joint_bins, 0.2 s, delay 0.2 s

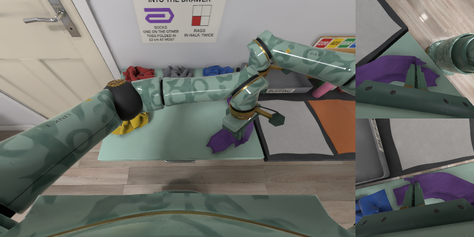R joints 88 45 -89 94 -147 118 -81, 521 -298 832, -6 -25 -97, -100 0 6, 3. L joints 78 -16 -85 74 -131 95 -84, 351 -215 832, -21 -26 -94, -61 79 -8, 3. Torso joints 253. Base. Head 0 60. Camera 169 0 1270, 50 0 -87, 0 -100 0

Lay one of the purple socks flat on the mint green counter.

121 127 133 127 130 118 132 4 128 128 124 125 127 129 128 1 128 128 128 128 128 128
